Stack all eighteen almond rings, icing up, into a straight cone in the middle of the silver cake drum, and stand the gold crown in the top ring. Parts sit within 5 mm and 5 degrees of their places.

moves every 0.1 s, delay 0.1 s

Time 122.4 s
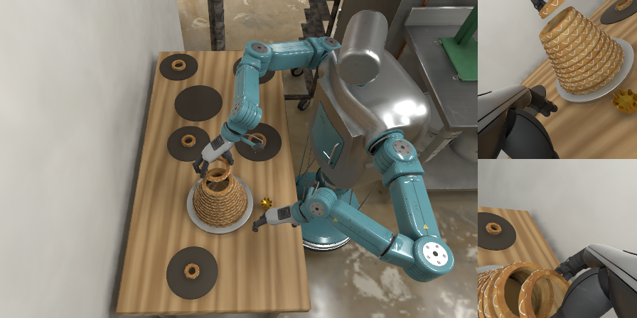C558 R483723380499600500409499459085t515496625i521596627m504595625e515686465 L530751345500600500600500504096t515514622i521395624m504391624e615703305

R502506489
hold
hold
hold
R499504499
R499508498500499500500
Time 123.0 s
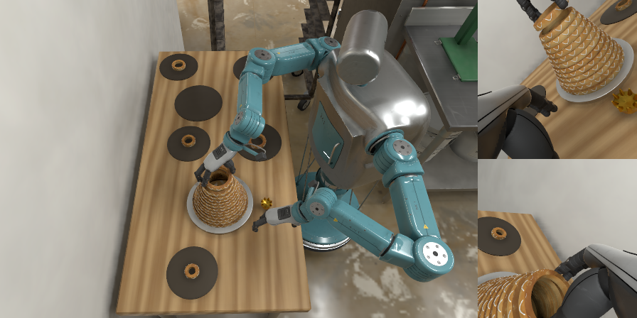C558 R484725376498600500409498459085t515496625i521596627m504595625e518687458 L530751345500600500600500504096t515514622i521395624m504391624e615703305

R500508498
R500506499i499497501m501493500
hold
hold
hold
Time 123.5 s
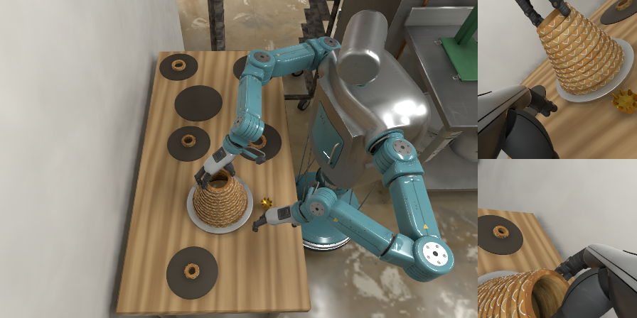C558 R484728375498600500409498458085t515496625i521596627m504595625e517689458 L530751345500600500600500504096t515514622i521395624m504391624e615703305

Rt500505501i500498500m500496500
R500499500t499500500i501500500m499500500
Rt500499500i500501500m500501500
R500497500t500499500i500502500m500502500
R500490501t500498500i500502499m501502500
